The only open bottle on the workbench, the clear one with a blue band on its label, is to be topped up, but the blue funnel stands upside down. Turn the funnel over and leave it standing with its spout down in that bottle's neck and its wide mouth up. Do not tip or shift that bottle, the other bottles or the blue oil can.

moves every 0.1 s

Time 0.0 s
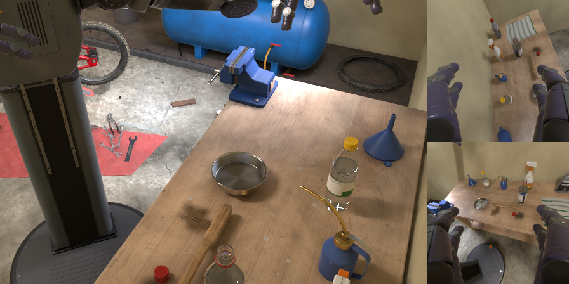C540 R406613426581558499489513401151t522413676i522587676m478587676r478413676e289659423 L548594454493567426419540543151t522588676i522412676m478412676r478588676e512631563

Lt500499500i500501500m500501500r500499500
L502503503t500491500i500509500m500509500r500491500
L505507507t500488500i500512500m500512500r500488500
L511516514499499498500t500489500i500511500m500511500r500489500
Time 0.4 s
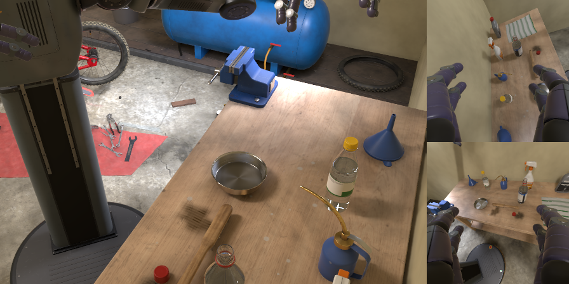C540 R406613426581558499489513401151t522413676i522587676m478587676r478413676e289659423 L550597456494567426419540543136t522577676i522423676m478423676r478577676e512633563

L517525523497498494500t500492500i500511500m500511500r500489500
L520535530495500486500t500495500i500511500m500511500r500489500
L521541535494504476500t500495500i500511500m500511500r500489500e465551514
L520545537496507470500t500494500i500511500m500511500r500489500e458551515
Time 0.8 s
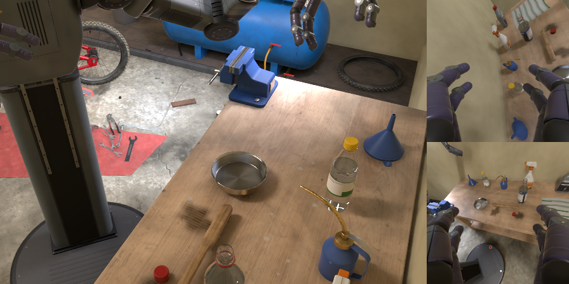C540 R407613426581558499489513401151t522413676i522587676m478587676r478413676e289659423 L559613470509560421435564541115t522570676i522435676m478435676r478565676e501652567

L518547536498507468500t500493500i500511500m500511500r500489500e453548513
L518548534501506467500t500492500i500510500m500510500r500490500e450543512
L519549533503505466500t500492500i500505500m500505500r500495500e448536511
L519550532507503467500t500491500i500503500m500503500r500497500
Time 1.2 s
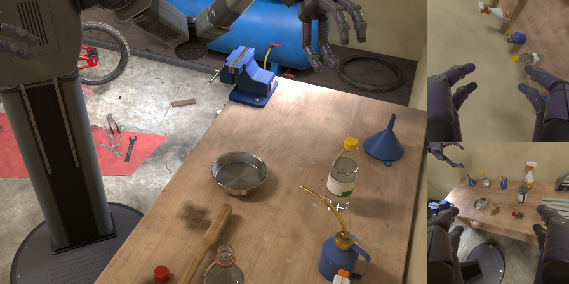C540 R406613426581558499489513401151t522413676i522587676m478587676r478413676e289659423 L568634485531552420478585547096t522560676i522445676m478445676r478555676e478671572

L519550530510501467500t500502500i500502500m500502500r500498500
L519550528513500468500t500495500i500514499m500514499r500486499
L520551527517499470500t500498500i500501500m500501500r500499500
L521551525521497471500i500501500m500501500r500499500
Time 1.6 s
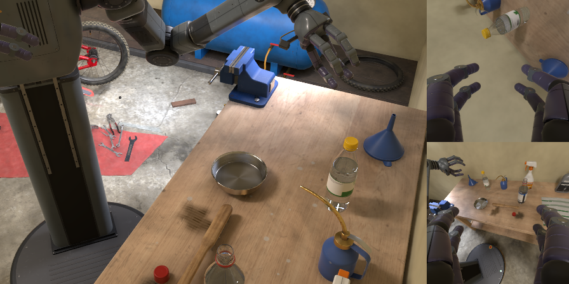C540 R406613426581558499489513401151t522413676i522587676m478587676r478413676e289659423 L578656499555548432517573566085t522556676i522452676m478452676r478548676e457679576

L522552524524495473500t500498499i500493500m500493500r500507500
L521551522527494476500t500498500i500496500m500496500r500504500
L521549518529494480500
L521547515530493484500
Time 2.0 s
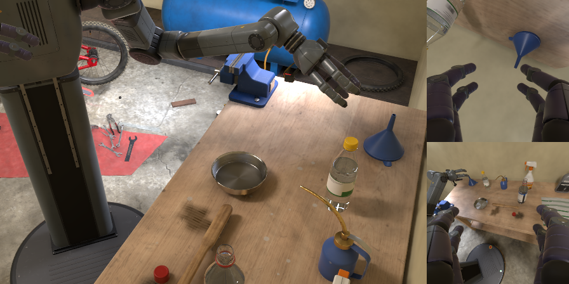C540 R406613426581558499489513401151t522413676i522587676m478587676r478413676e289659423 L587676508573550454530537588088t522554676i522447676m478447676r478553676e445680579

L520547511529492488500
L519545507524492492500e502516476
L518540502514492496500e504517472
L515532499506493499500
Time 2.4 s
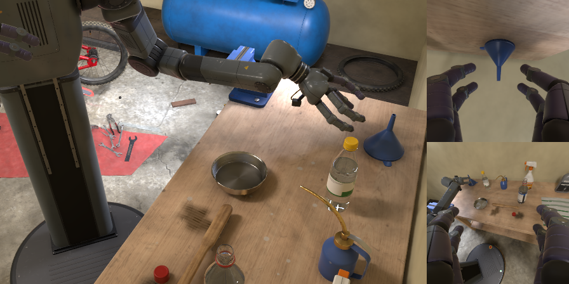C540 R406613426581558499489513401151t522413676i522587676m478587676r478413676e289659423 L596697513583552481521501598088t522554676i522446676m478447676r478553676e446685571

L510522498502495500500
L506513498
L503505500
L501502500
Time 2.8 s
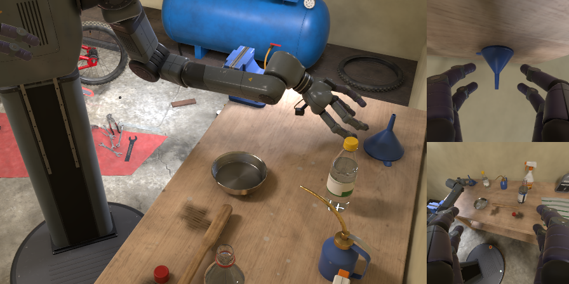C540 R406613426581558499489513401151t522413676i522587676m478587676r478413676e289659423 L598702513584552484518500598088t522554676i522447676m478447676r478553676e447687567

hold
hold
L506502499
L513505497
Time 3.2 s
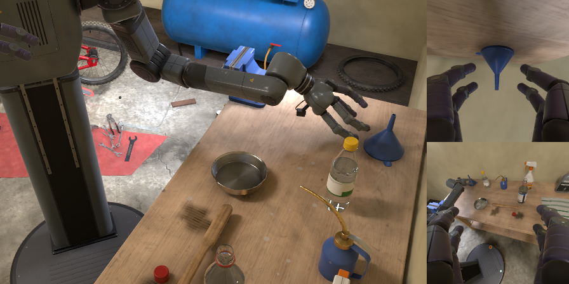C540 R406613426581558499489513401151t522413676i522587676m478587676r478413676e289659423 L599703513584552484518500598088t522554676i522447676m478447676r478553676e448687566

L522510494
L529513493
L531513493
L529512494
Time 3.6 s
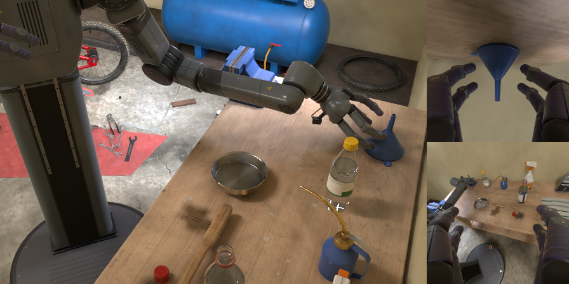C540 R406613426581558499489513401151t522413676i522587676m478587676r478413676e289659423 L611708510584552484518500598088t522554676i522447676m478447676r478553676e458687562

L522510495
L514506497
L507503498
L503501499
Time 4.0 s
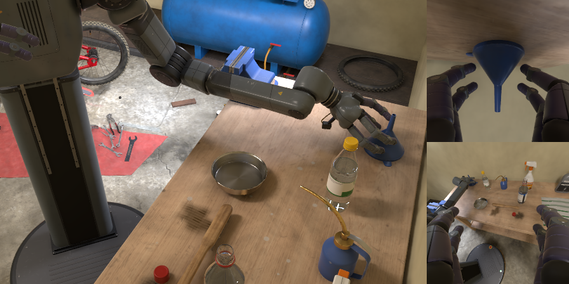C540 R406613426581558499489513401151t522413676i522587676m478587676r478413676e289659423 L619711508584552484518500598088t522554676i522447676m478447676r478553676e464686559

L501500500
hold
hold
Lm500513500r500487500
Lm500509502r500491502
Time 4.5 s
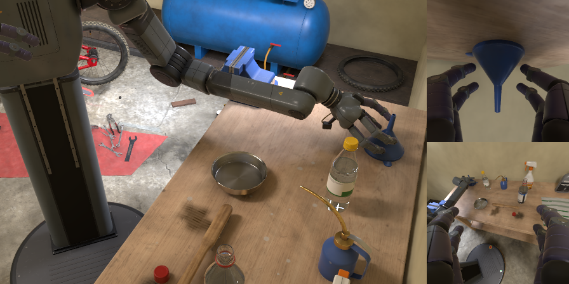C540 R406613426581558499489513401151t522413676i522587676m478587676r478413676e289659423 L619711509584552484518500598088t522554676i522447676m478452676r478548676e464686559

Lm500515499r500485499
Lm500515498r500485498
Lm500515498r500485498
Lm500515497r500485497
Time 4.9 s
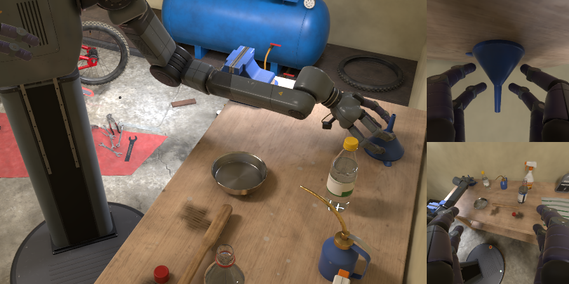C540 R406613426581558499489513401151t522413676i522587676m478587676r478413676e289659423 L619711509584552484518500598088t522554676i522447676m478469675r478531675e464686559

Lm500515496r500485496
Lm500514496r500486496
Lm500514495r500486495
Lm500514495r500486495
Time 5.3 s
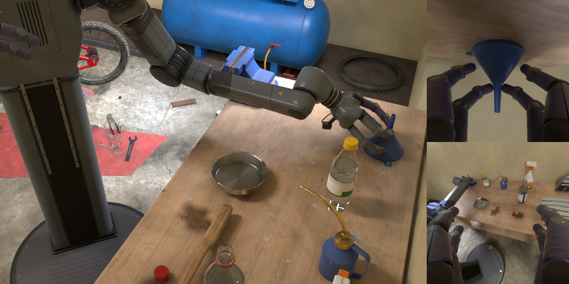C540 R406613426581558499489513401151t522413676i522587676m478587676r478413676e289659423 L619711509584552484518500598088t522554676i522447676m478483671r478517671e464686559

Lm500513494r500487494
Lm500513494r500487494
L500499500m500513494r500487494
L499494500
L498488500
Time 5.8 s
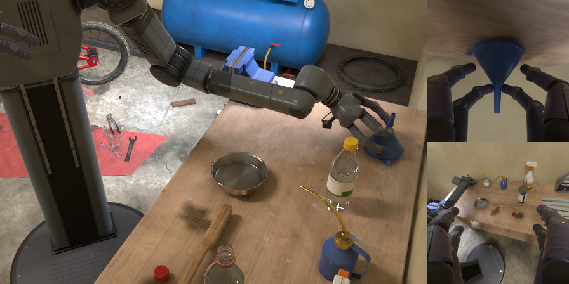C540 R406613426581558499489513401151t522413676i522587676m478587676r478413676e289659423 L618709509584552484518500598088t522554676i522447676m478484670r478516670e464686559

L497478500498500500500
L496468499495500499500
L494461496485501499500
L491460494475502500500e490502504
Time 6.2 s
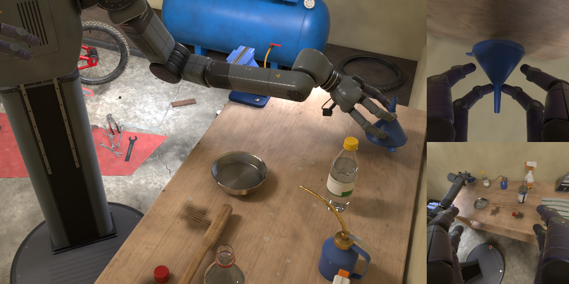C540 R406613426581558499489513401151t522413676i522587676m478587676r478413676e289659423 L616695507584548475519516597088t522554676i522446676m478484670r478516670e463685562

L489459491470503503500
L487459488469504505500
L485459485469505508500
L482459483470506511500
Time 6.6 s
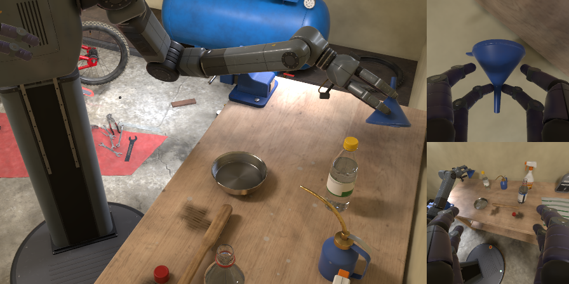C540 R406613426581558499489513401151t522413676i522587676m478587676r478413676e289659423 L610677500578537450520560577088t522554676i522446676m478484670r478516670e460685564

L479460481471507513500
L477461478472508515500
L475462475473509516500e504502491
L473464473474510517500e504504486
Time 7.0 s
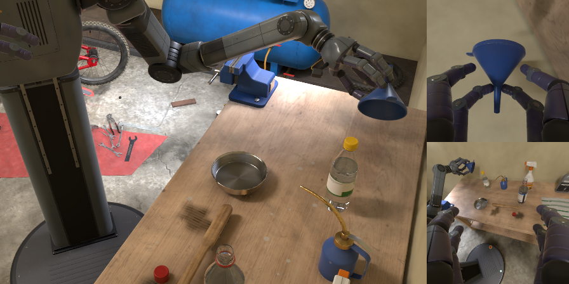C540 R406613426581558499489513401151t522413676i522587676m478587676r478413676e289659423 L600661491566529431512587548088t522554676i522446676m478484670r478516670e461686562

L471468471475510519500
L469470468475510520500
L468472466476511520500
L466475464477512521500
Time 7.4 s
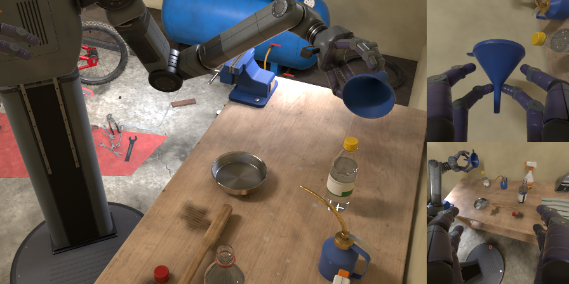C540 R406613426581558499489513401151t522413676i522587676m478587676r478413676e289659423 L586647477548515414489599511088t522554676i522446676m478484670r478516670e461688555

L465478462478512521500
L464481461479513521500
L464484459480514522500
L463488458481514522500
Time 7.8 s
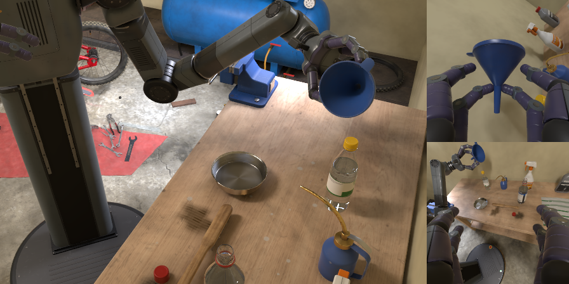C540 R406613426581558499489513401151t522413676i522587676m478587676r478413676e289659423 L568637457527496404453587483088t522554676i522446676m478484670r478516670e459692545

L463490457482515522500
L463493457483516521500
L463496456485516521500
L463499455487516521500
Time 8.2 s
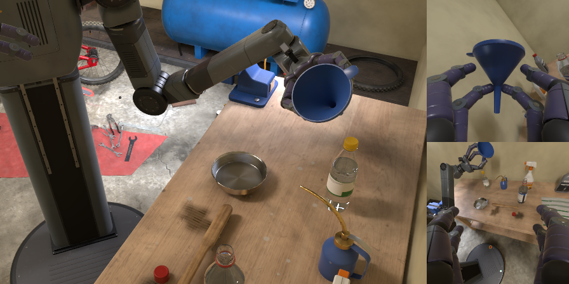C540 R406613426581558499489513401151t522413676i522587676m478587676r478413676e289659423 L551633437509477403424561478088t522554676i522446676m478484670r478516670e453695534

L464501455488516521500
L464503455489517520500
L464505455490518520500
L465508455491518520500
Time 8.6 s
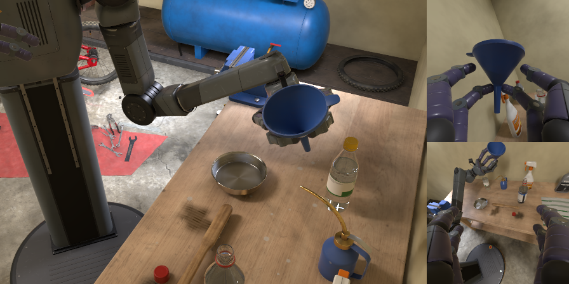C540 R406613426581558499489513401151t522413676i522587676m478587676r478413676e289659423 L535634417494461408405531493088t522554676i522446676m478484670r478516670e447696524

L466510454493518519500
L466511454494518518500
L465513455496516515500
L465514457497513512500
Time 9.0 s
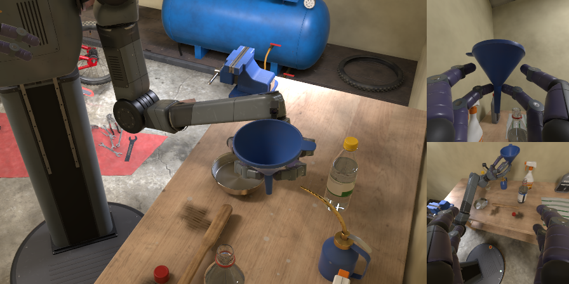C540 R406613426581558499489513401151t522413676i522587676m478587676r478413676e289659423 L521639399483451414401508514088t522554676i522446676m478484670r478516670e443695513

L468514460499509508500
L470513465500506505500
L476511472
L481509478
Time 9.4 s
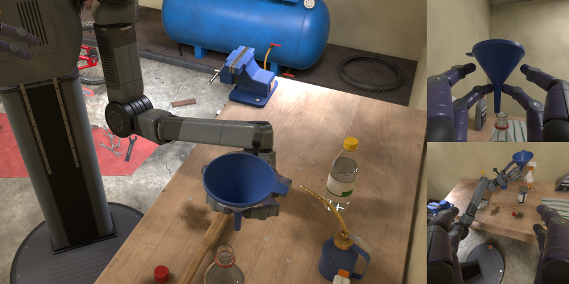C540 R406613426581558499489513401151t522413676i522587676m478587676r478413676e289659423 L508644383480448417403500524088t522554676i522446676m478484670r478516670e439694506

L487506486
L492504492
L497502496
hold
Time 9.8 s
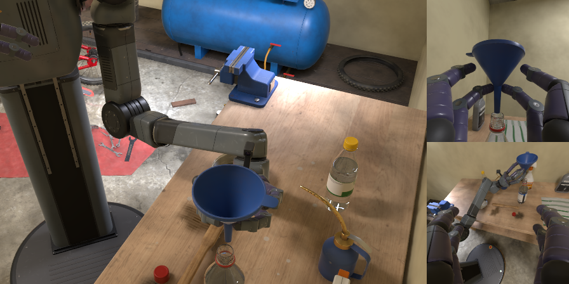C540 R406613426581558499489513401151t522413676i522587676m478587676r478413676e289659423 L504646378480448417403500524088t522554676i522446676m478484670r478516670e437694505

L500500500
hold
hold
L499499498
L499499495
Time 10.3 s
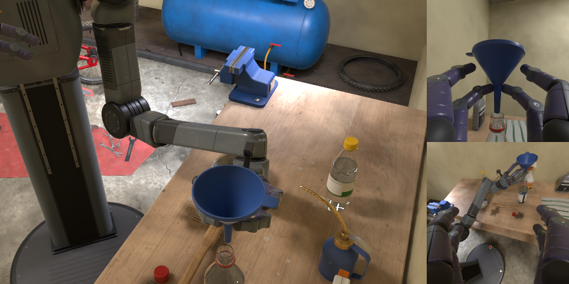C540 R406613426581558499489513401151t522413676i522587676m478587676r478413676e289659423 L504646378480448417403500524088t522554676i522446676m478484670r478516670e437694505

L498501492
L497503492
L498506495
L499509498
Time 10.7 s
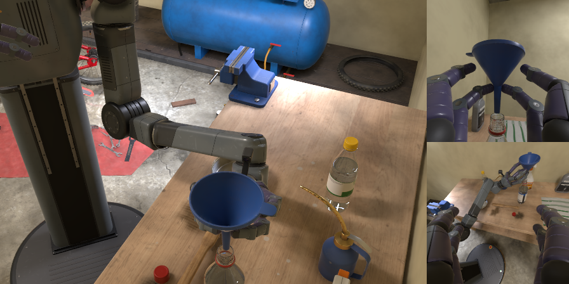C540 R406613426581558499489513401151t522413676i522587676m478587676r478413676e289659423 L504647375480448417403500524088t522554676i522446676m478484670r478516670e437693503

L500511500
L500511500
L500511500
L500511500
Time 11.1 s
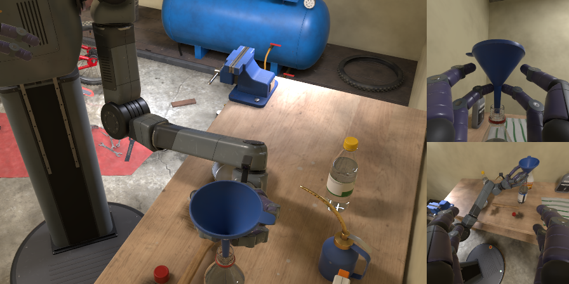C540 R406613426581558499489513401151t522413676i522587676m478587676r478413676e289659423 L503652375480448417403500524088t522554676i522446676m478484670r478516670e437693503

L500511500
L500510501
L500509501
L500508500
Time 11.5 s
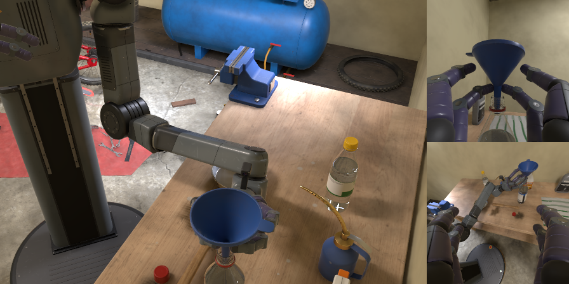C540 R406613426581558499489513401151t522413676i522587676m478587676r478413676e289659423 L503657375480448417403500524088t522554676i522446676m478484670r478516670e437694503

L500505500
L500502500
hold
hold
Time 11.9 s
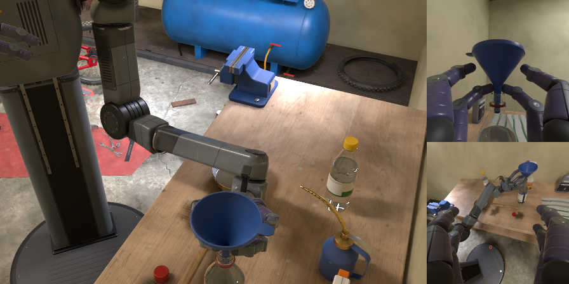C540 R406613426581558499489513401151t522413676i522587676m478587676r478413676e289659423 L504659375480448417403500524088t522554676i522446676m478484670r478516670e437693503

L500501500m500510496r500490496
Lm500503499r500497499
L500501500t500501500i500499500m500499500r500501500
L500502500t500503500i500497500m500498500r500502500
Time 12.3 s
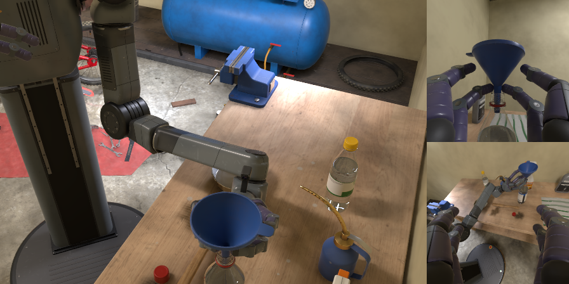C540 R406613426581558499489513401151t522413676i522587676m478587676r478413676e289659423 L504659375480448417403500524089t522554676i522446676m478482671r478517671e437693503

L500502500t500504500i500496500m500497500r500503500
L500502500t500505500i500495500m500496500r500504500
L501502503t500511500i500488500m500473504r500527504
L502501507t500517500i500481500m500448503r500552503
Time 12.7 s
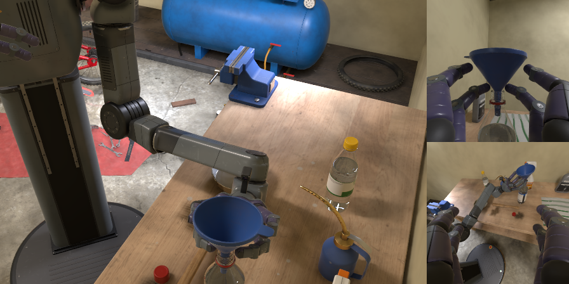C540 R406613426581558499489513401151t522413676i522587676m478587676r478413676e289659423 L504660376480448417403500524107t522563676i522437676m478468674r478532674e437694503

L503499513t500521500i500476500m500445503r500556502
L505498519t500517499m500465500r500536500
L507496527502500500500t500507500i500493500m500486500r500514500
L508494532504500499500i500502500
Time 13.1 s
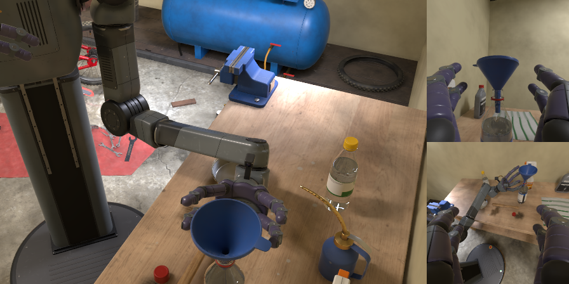C540 R406613426581558499489513401151t522413676i522587676m478587676r478413676e289659423 L506659385480450416403500523146t522582676i522417676m478423676r478578675e436695509

L509489536506500498500t500496500i500505500
L510486537508500498500t500495499i500505499
L509483534510500498500
L507482528510501497500t500499500i500501500
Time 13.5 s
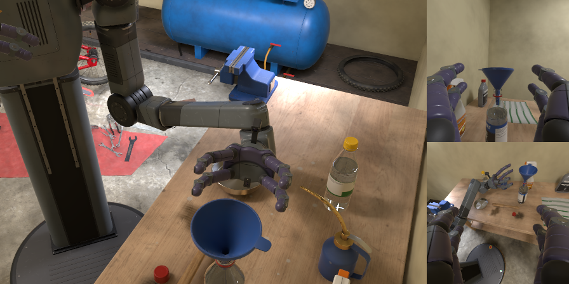C540 R406613426581558499489513401151t522413676i522587676m478587676r478413676e289659423 L510653401479463410403499523134t522577676i522423676m478423676r478577676e437697522

L504486517508501497500
L502492508505500498500
L501496503
L500499501500500500500
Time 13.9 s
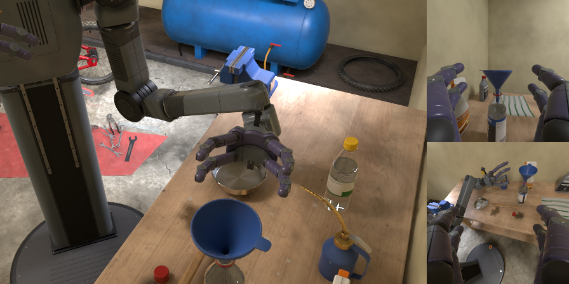C540 R406613426581558499489513401151t522413676i522587676m478587676r478413676e289659423 L511650404478470407403500524135t522577676i522423676m478423676r478577676e441697528

hold
hold
hold
hold
